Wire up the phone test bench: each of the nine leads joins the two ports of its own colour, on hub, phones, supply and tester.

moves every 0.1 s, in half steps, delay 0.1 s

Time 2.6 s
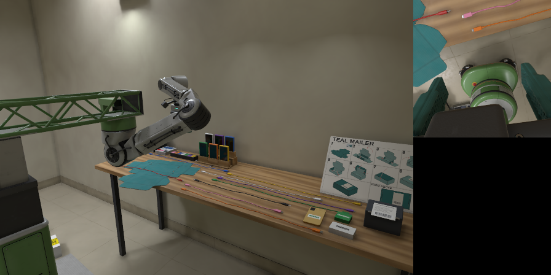C514 R470576579500600500575500434094e491542500

hold
R500496500
R500486500e500488500
R500474500e500474500
R500462500e500462500
R500454500e498456500
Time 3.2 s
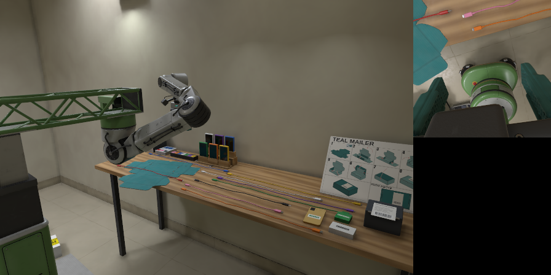C514 R470572579500600500575500434094e491539500

R498448500e498454502
R498454500e500458500
R500458500e500460500
R500462500e500462500
R500460498e500462500
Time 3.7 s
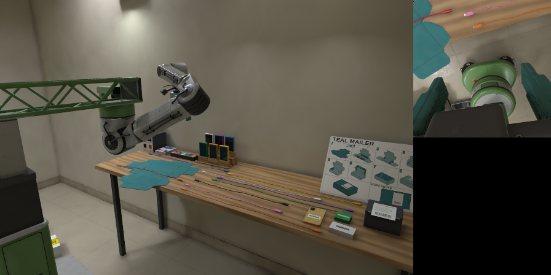C514 R470560579500600500575500434094e491528500

R500462498e500462498
R500462500e500460500
R500460500e500460500
R500458500e500460500
R500460500e500460500
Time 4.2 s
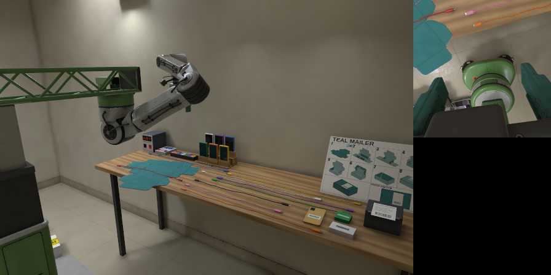C514 R470549579500600500575500434094e491517500

R500460500e500460500
R500462500e500460500
R500460500e500460500
R500462500e502462500
R498470500e502464498
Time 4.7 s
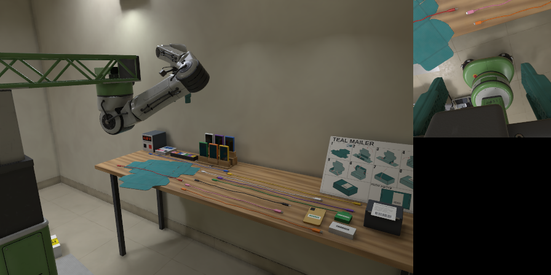C514 R470539579500600500575500434094e491506500

R498484500e502476498
R500494500
hold
hold
hold
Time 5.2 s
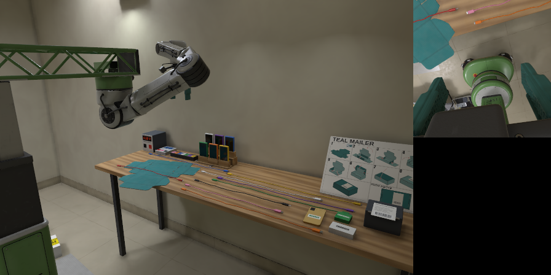C514 R470536579500600500575500434094e491502500

hold
B501498500
B505492502
B512483504
B519473506
B524465508
